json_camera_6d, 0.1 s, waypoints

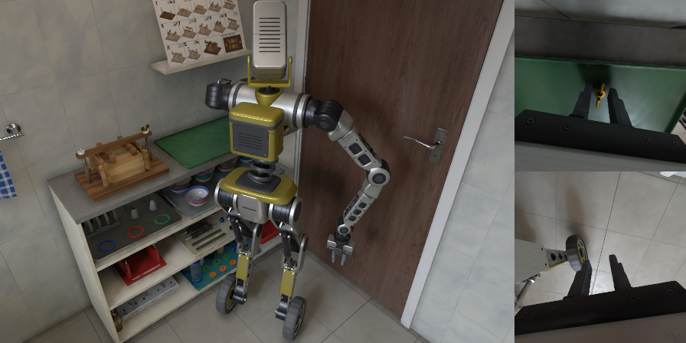R 362 398 1721, 0 84 55, 91 22 -35, 30. L 43 -290 2091, 0 84 55, 52 47 -72, 27. Base. Camera 1743, 0 -84 -55
{"right": {"position": [0.362, 0.398, 1.721], "rotation": [0.412, -0.502, 0.760, 0.911, 0.224, -0.346], "gripper": 0.030}, "left": {"position": [0.043, -0.290, 2.091], "rotation": [0.854, -0.286, 0.435, 0.520, 0.465, -0.716], "gripper": 0.027}, "base": [0.000, 0.000, 0.000]}

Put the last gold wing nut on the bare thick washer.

{"right": {"position": [0.362, 0.398, 1.721], "rotation": [0.412, -0.500, 0.762, 0.911, 0.225, -0.345], "gripper": 0.030}, "left": {"position": [0.043, -0.291, 2.091], "rotation": [0.856, -0.285, 0.431, 0.517, 0.471, -0.715], "gripper": 0.000}, "base": [0.000, 0.000, 0.000]}
